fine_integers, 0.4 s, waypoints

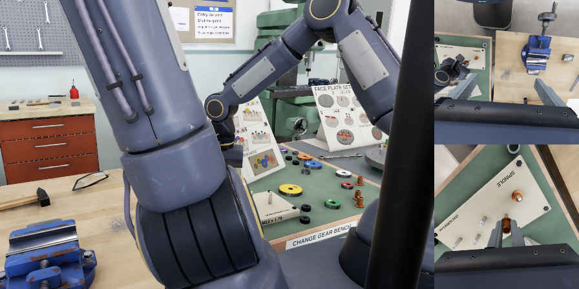R 484 -40 83, 0 0 -100, 53 85 0, 15. L 402 194 417, 0 0 -100, 0 100 0, 110. Base. Camera -228 328 449, 86 -43 -29, -45 -90 1
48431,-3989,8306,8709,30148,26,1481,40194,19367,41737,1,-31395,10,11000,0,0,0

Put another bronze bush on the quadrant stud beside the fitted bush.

48411,-4070,6620,8710,30142,31,0,40208,19373,41730,1,-31405,1,11000,0,-2,2
